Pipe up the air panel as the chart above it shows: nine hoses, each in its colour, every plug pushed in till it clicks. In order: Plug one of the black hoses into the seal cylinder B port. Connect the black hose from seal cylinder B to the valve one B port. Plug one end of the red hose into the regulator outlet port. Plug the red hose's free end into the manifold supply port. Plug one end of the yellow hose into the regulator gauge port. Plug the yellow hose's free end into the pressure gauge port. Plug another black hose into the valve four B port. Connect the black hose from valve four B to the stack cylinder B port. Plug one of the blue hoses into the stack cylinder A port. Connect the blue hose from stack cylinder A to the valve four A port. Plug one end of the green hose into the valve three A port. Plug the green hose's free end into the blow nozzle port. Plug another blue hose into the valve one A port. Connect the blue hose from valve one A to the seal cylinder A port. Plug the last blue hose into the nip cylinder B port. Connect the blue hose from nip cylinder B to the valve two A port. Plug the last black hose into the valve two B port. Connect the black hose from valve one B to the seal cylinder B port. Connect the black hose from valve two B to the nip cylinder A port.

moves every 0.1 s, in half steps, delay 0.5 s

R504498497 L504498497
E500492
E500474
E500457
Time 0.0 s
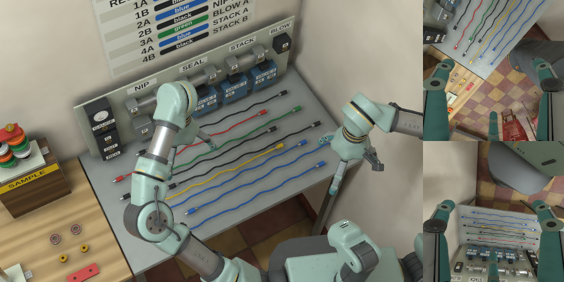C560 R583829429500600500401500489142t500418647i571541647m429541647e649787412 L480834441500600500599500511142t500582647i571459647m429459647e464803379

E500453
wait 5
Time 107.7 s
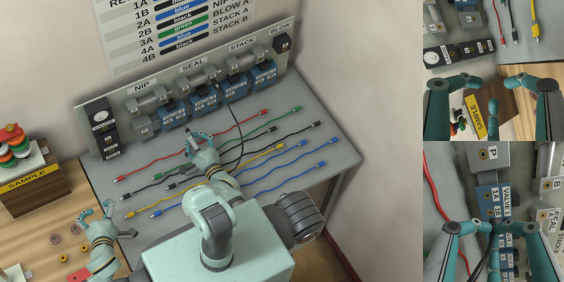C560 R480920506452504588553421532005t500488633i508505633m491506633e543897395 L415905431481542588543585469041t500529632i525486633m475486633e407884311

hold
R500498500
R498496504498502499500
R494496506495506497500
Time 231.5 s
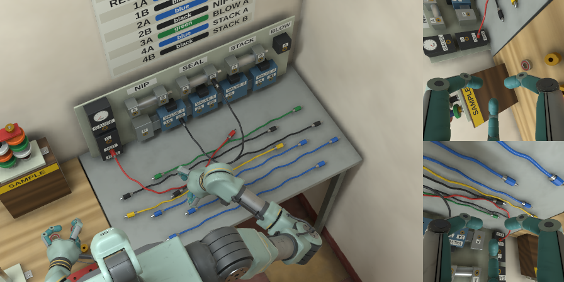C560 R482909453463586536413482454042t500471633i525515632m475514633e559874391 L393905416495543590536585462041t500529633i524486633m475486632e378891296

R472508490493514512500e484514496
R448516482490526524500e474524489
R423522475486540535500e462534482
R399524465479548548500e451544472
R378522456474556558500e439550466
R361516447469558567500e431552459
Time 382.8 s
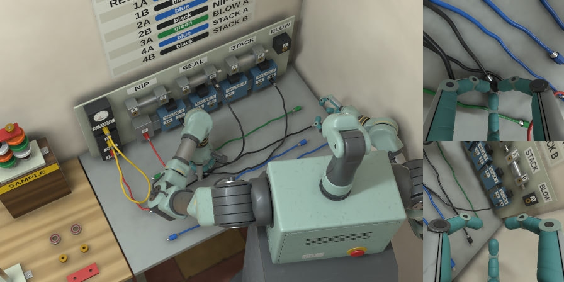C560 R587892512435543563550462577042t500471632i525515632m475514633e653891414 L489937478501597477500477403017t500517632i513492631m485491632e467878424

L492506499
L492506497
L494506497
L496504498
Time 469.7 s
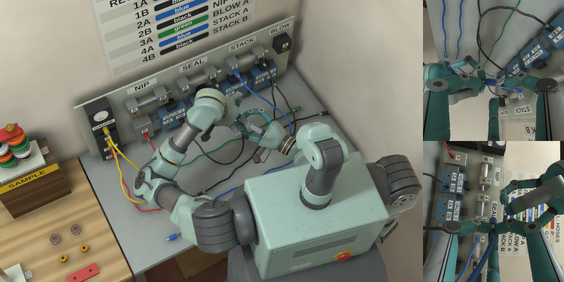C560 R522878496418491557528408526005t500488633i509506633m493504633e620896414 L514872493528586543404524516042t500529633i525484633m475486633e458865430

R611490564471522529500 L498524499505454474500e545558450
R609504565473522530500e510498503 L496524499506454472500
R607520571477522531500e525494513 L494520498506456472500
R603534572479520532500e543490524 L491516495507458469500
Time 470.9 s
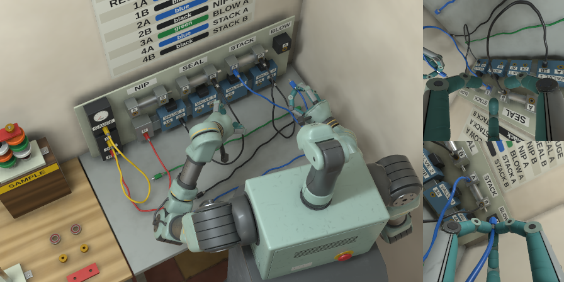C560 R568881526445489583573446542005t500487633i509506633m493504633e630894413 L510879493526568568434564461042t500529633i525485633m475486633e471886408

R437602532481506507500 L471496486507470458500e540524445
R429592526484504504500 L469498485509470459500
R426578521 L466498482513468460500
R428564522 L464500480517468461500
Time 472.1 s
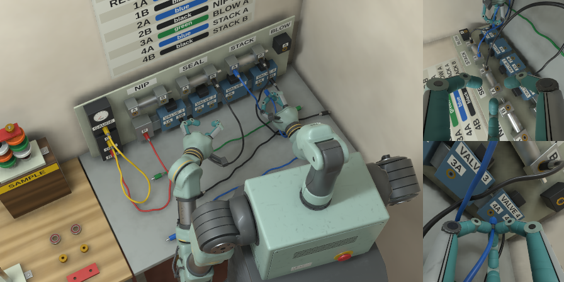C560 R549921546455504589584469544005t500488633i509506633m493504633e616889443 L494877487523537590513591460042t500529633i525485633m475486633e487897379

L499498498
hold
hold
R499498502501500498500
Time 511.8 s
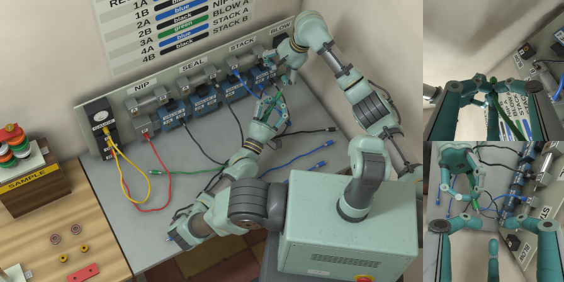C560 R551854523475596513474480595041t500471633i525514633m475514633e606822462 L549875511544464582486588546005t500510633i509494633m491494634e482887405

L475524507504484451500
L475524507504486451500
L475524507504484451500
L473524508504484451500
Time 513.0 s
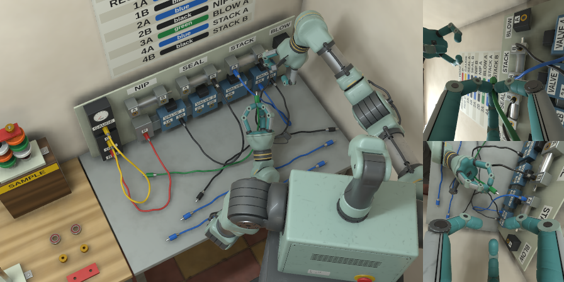C560 R551854522475596513474480595041t500471633i525514633m475514633e606822462 L534887515487444582533575557005t500510633i509495633m491494634e508895409

L480572501471494461500
L482582498467496464500
L482586498463498465500
L484586502463498467500
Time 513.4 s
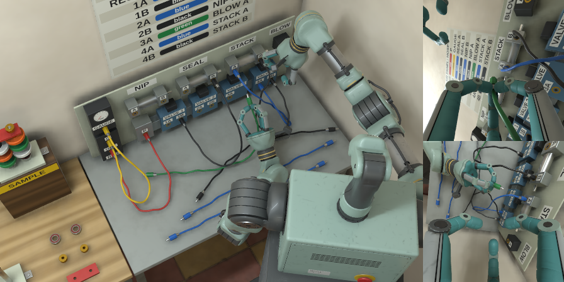C560 R551855522475596513474480595041t500471633i525514633m475514633e606822462 L529893516466450580547565560005t500510633i509495633m491494633e516895412

L488574516466500468500
L490562532470502472500
L493542551477504477500t500487490i483510484m518511484
L491526568484504482500t500486489i482511483m519512483
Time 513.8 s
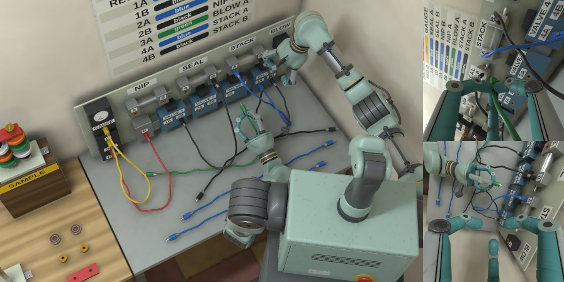C560 R551854522475596513474480595041t500471633i525514633m475514633e606822462 L526905517455471584558562553005t500510633i509495633m491494633e521895410

L489512572489504489500t500485488i480512481m520513481e499480571
L487506566493502493500t500483487i479513479m522513478e497478571
L488502550
L490500532
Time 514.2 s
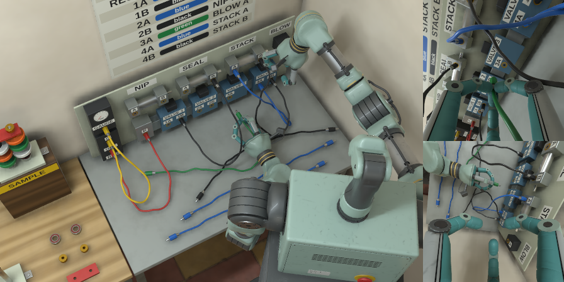C560 R551854522475596513474480595041t500471633i525514633m475514633e606822462 L523918520452495587569560541005t500510633i509495633m491494633e522896409

L494498515
hold
L500496500
hold
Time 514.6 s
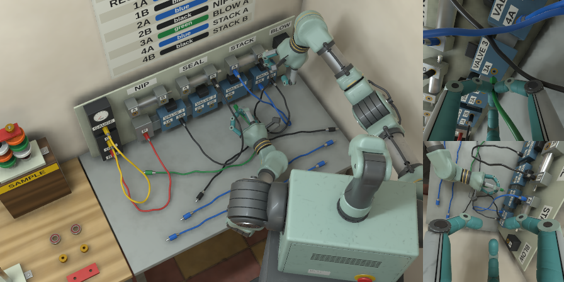C560 R551855523475596513474480595041t500471633i525514633m475514633e606822462 L521922531453503588573557536005t500510633i509494633m491494634e522893418

hold
hold
L500496500
L498496502498500500500
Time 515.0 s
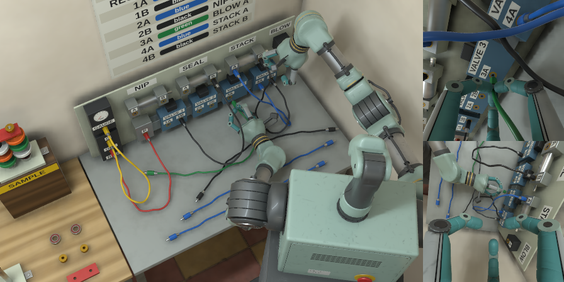C560 R551854522475596513474480595041t500471633i525514633m475514633e606822462 L520922535453504588574557536005t500510633i509494633m491494634e522892422

L495496507
L493496509
L493496511
L495496509
L495496509
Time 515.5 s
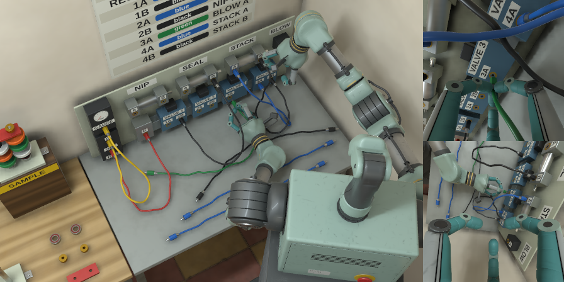C560 R551855522475596513474480595041t500471633i525514633m475514633e606822462 L520922535453504588574557536005t500510633i509494633m491494634e522892423

L497496506
hold
hold
hold
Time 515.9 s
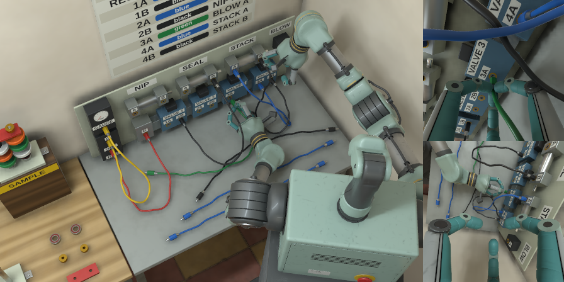C560 R551854522475596513474480595041t500471633i525514633m475514633e606822462 L519922536454505588574558535005t500510633i509494633m491494634e522891424

L495496507
L493494511
L488492518
L485492522
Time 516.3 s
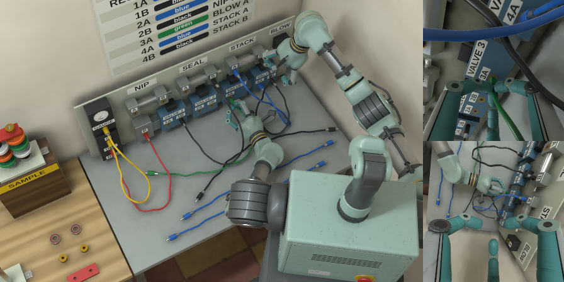C560 R551854522475596513474480595041t500471633i525514633m475514633e606822462 L518922537454505588574558535005t500510633i509494633m491494633e522890425

L483492524
L481490527
L478488531
L476488533
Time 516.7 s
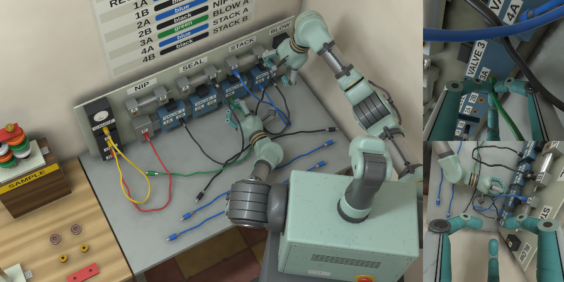C560 R551854522475596513474480595041t500471633i525514633m475514633e606822462 L518922538454505588574558535005t500510633i509494633m491494633e522890426

hold
hold
hold
L493490509
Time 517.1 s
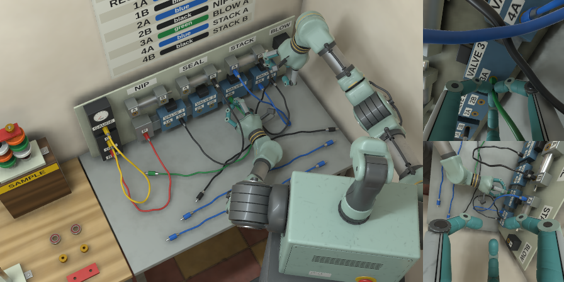C560 R552854522475596513474480595041t500471633i525514633m475514633e606822462 L518922539454505588574558535005t500510633i509494633m491494633e522890427

L502494498
L503496494
Li479512481m522513480
Lt500491492i487508488m514509487
Lt500506498i503499496m498500496
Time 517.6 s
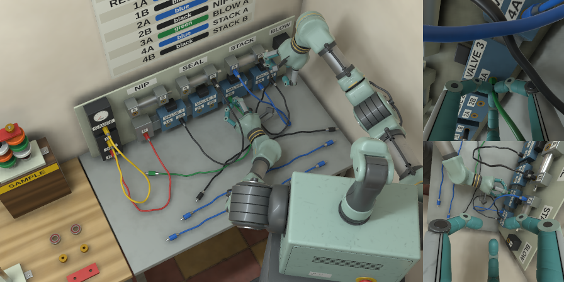C560 R552854522475596513474480595041t500471633i525514633m475514633e606822462 L517922540454506589574558535006t500510632i509494632m490494633e522889429

Lt500517500i515492499m486493499
L503496496t500519501i517490500m483490500
Lt500515502
Lt500505500i507496501m493496501
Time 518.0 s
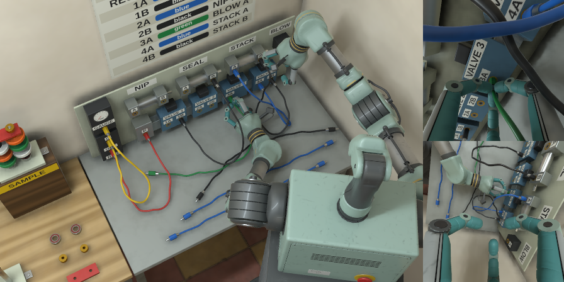C560 R551855523475596513474481595041t500471633i525514633m475514633e606822462 L517922540454505588574558535005t500510633i509494633m491494633e522890427

Li502499501
hold
hold
hold
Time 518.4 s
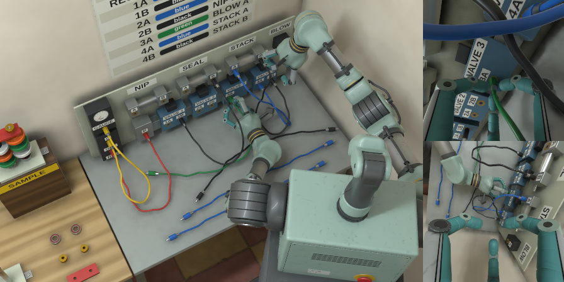C560 R551854523475596513474480595041t500471633i525514633m475514633e606822462 L517922540454505588574558535028t500524632i519489631m482490631e522890427

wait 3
L503494496
L505494491
L508494485
L514494470
L521494457500500502500
L526490436503502506500
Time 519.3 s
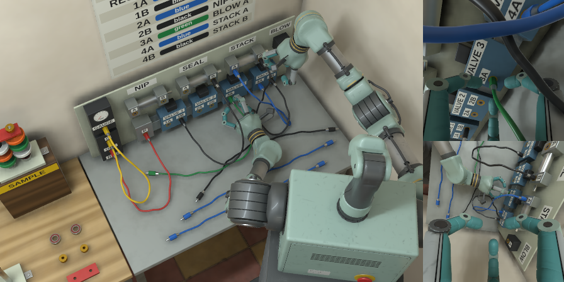C560 R551854522475596513474480595041t500471633i525514633m475514633e606822462 L517922539454505588574558535042t500529632i525485633m475486632e522890427

L528486422506504511500
L531480411510506515500
L528470410514506516500
L522454418522504515500
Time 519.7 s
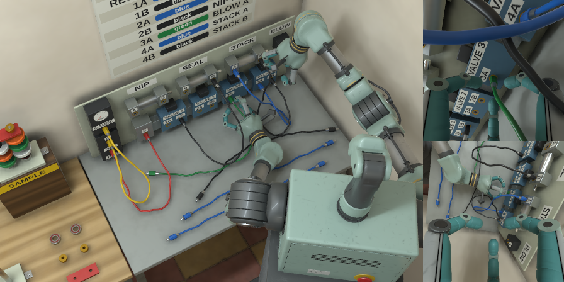C560 R551855522475596513474480595041t500471633i525514633m475514633e606822462 L518922537454505588574557535042t500529632i525485633m475486632e522891425

L515438429530502512500e480508456
L506422441538500511500
L501412447540500513500
L497408450533502518500
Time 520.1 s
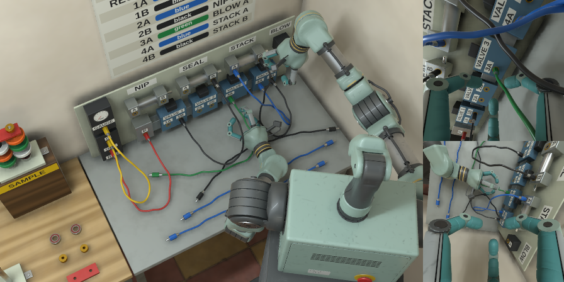C560 R551854522475596513474480595041t500471633i525514633m475514633e606822462 L523920525456500590571561535042t500529632i525485633m475486632e521894414

L495406450521504521500
L493404448508506527500
L493404448498508533500
L491404449491510536500
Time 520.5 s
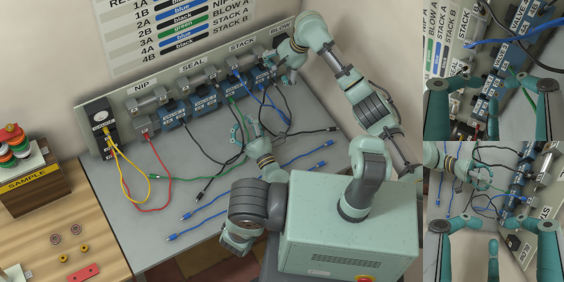C560 R551854522475596513474480595041t500471633i525514633m475514633e606822462 L525910514457483589568559544042t500529632i525485633m475486632e518896404

L494408452489510536500e440492441
L493422461490508530500
L498440470495506523500m501500500
L500464482498504514500
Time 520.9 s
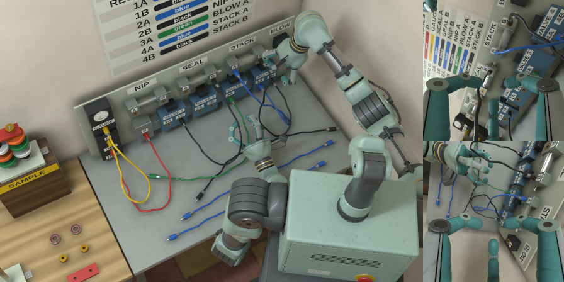C560 R551855522475596513474480595041t500471633i525514633m475514633e606822462 L524895507462469587562562549042t500529632i525485633m475486632e513897397

hold
hold
L501496496
hold
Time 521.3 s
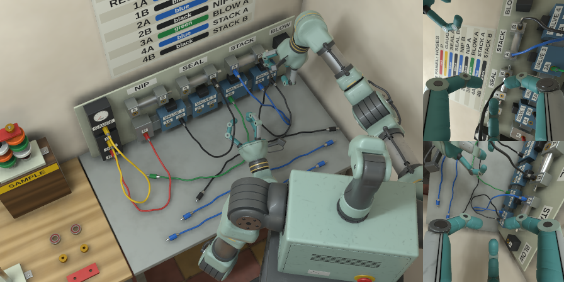C560 R551855522475596513474480595041t500471633i525514633m475514633e606822462 L523882500473469591552575541042t500529632i525485633m474486632e503896387

Lm501499501
L504498497500502498500
L508500497497506496500
L516502498495512493500m501499500
L524506499492522489500
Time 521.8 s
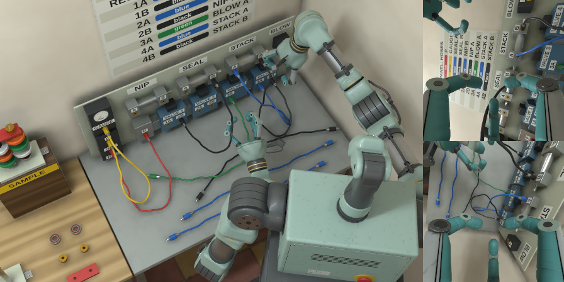C560 R551854522475596513474480595041t500471633i525514633m475514633e606822462 L523879498476468592549578540042t500529632i525485633m475486632e500895384

L532510500490530485500
L536512499487536481500m500499499
L538512499485538482500
L538510499486540484500
L536504497486542488500m499500500
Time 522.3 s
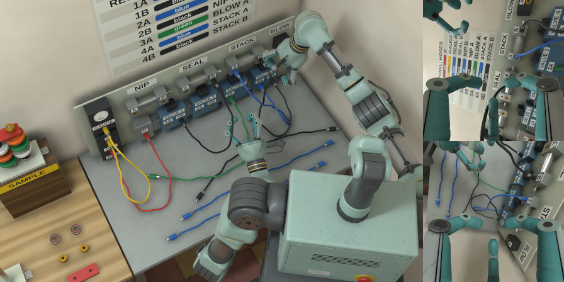C560 R551854522475596513474480595041t500471633i525514633m475514633e606822462 L524879498477469592551577538042t500529632i525485633m475486633e499895384

L533500494487544492500
L529494488488546498500m500501500
L526492484488546502500m500501500
L524488483490546503500
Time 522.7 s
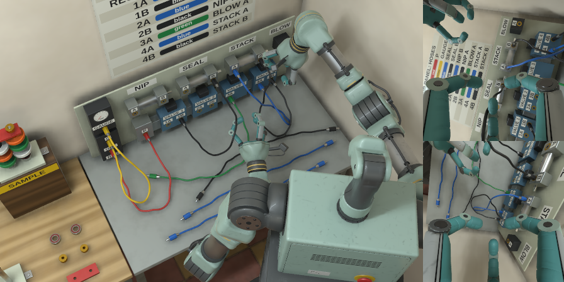C560 R551854522475596513474480595041t500471633i525514633m475514633e606822462 L528881499489475596562574526042t500529632i525485633m476485633e492893385

L524488483490546503500
L522486485490546503500
L522488485490544503500
L518490485490538503500
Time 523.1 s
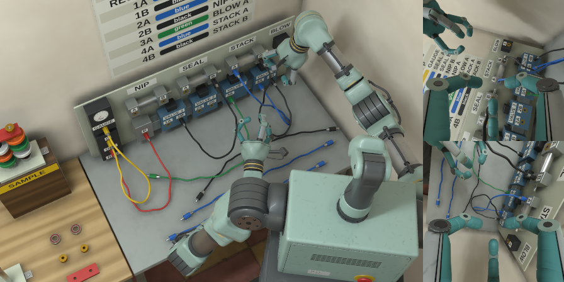C560 R551854522475596513474480595041t500471633i525514633m475514633e606822462 L535883499514484598571571502042t500529632i525485633m475485632e480888389

L517492488492530503500
L511494491494520503500
hold
hold
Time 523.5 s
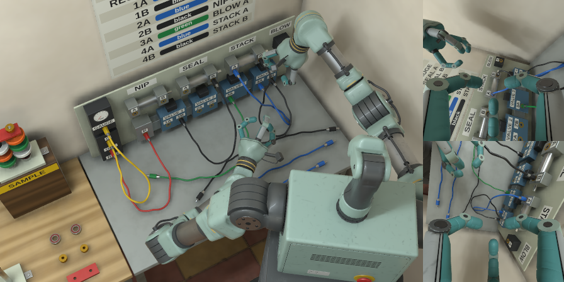C560 R551854522475596513474480595041t500471633i525514633m475514633e606822462 L540881496538489592567571480042t500529632i525485633m475486632e466879394

L502496498
hold
hold
hold
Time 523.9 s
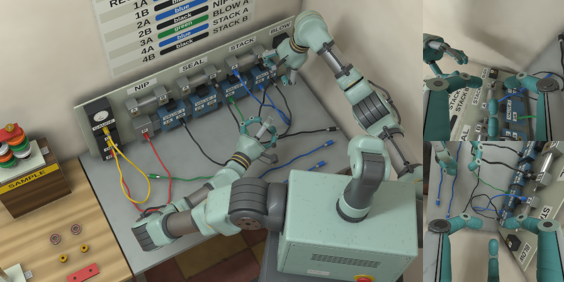C560 R551855522475596513474480595041t500471633i525514633m475514633e607822462 L542881494555494584561571465042t500529632i525485633m475486632e458871399

hold
hold
hold
hold
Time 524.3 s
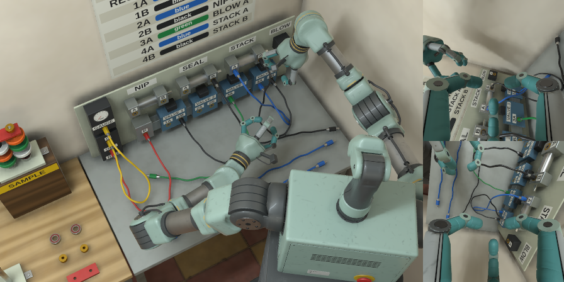C560 R551854522475596513474480595041t500471633i525514633m475514633e607822462 L543880494556495583560571463042t500529632i525485633m475486632e458871400

hold
hold
hold
B500500501
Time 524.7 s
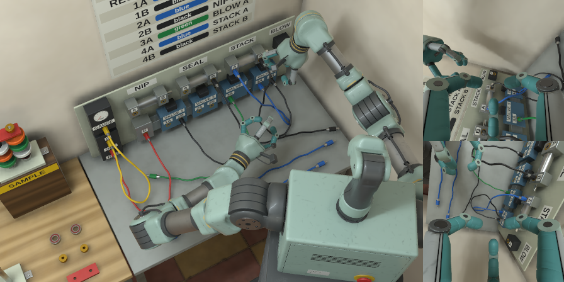C560 R551855522475596513474480595041t500471633i525514633m475514633e607822462 L543880494556495583560571463042t500529632i525485633m475486632e457871400

B500504509
B500510525
B500518544
B499523559
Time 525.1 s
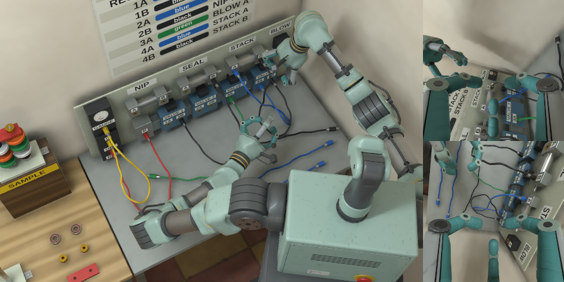C560 R551854522475596513474480595041t500471633i525514633m475514633e607822462 L543880494556495583560571463042t500529632i525485633m475486632e458871400

B499528569
B499529572
B499528570
B499524561
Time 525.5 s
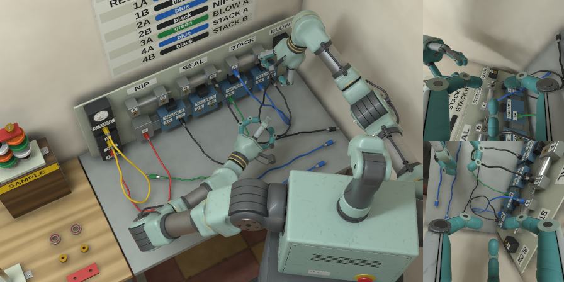C560 R547854522475596512472480594041t500471633i525514633m475514633e603822463 L539880493554495584561571465042t500529632i525485633m475486632e455871397

R514494498500500502500 B499518547
B500511529
hold
hold
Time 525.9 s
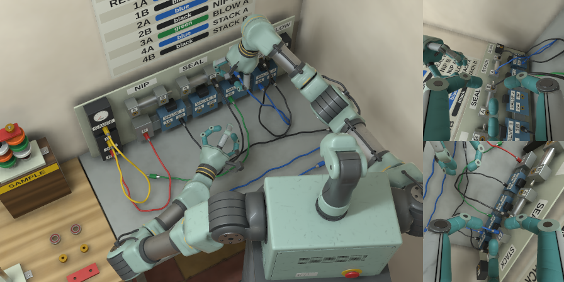C560 R509855515473596508455481587041t500471633i525514633m475514633e576822468 L506880486538495592567571476042t500529632i525485633m475486632e442870376

hold
hold
hold
hold
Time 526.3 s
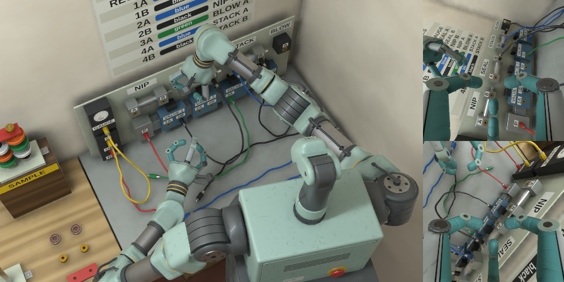C560 R481854505473596504444481580041t500471633i525514633m475514633e555822468 L483880475525495597569571486042t500529632i525485633m475486632e436871359

hold
hold
hold
R509498498
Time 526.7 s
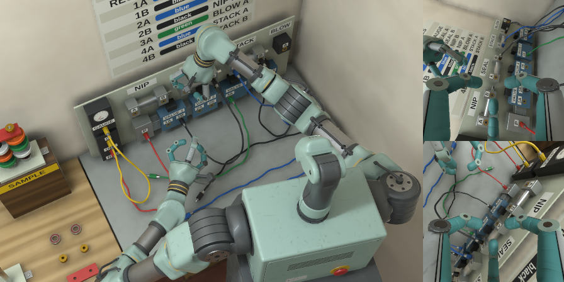C560 R483854506472596504444480580041t500471633i525514633m475514633e555822468 L484880476525495597569571486042t500529632i525485633m475486632e436871359

hold
hold
hold
R515500497502496500500t500506500i495497500m504498500 L503500497499502504500
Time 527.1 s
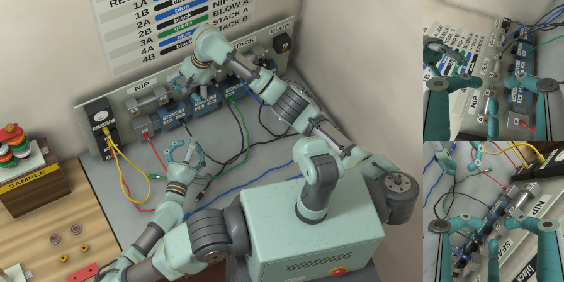C560 R481854505472596504443480580041t500471633i525514633m475514633e554822468 L483880476525495597569571486042t500529632i525485633m475486632e435871358

R529506500504490499500 L504506493500504508500
R554514506509480498500m504497500 L505514489499510516500
R574522508513470499500t500500499i498499498m502499499 L505524485499512522500
R596530511515462497500t500503498i494496496m506496497 L506532481499518531500
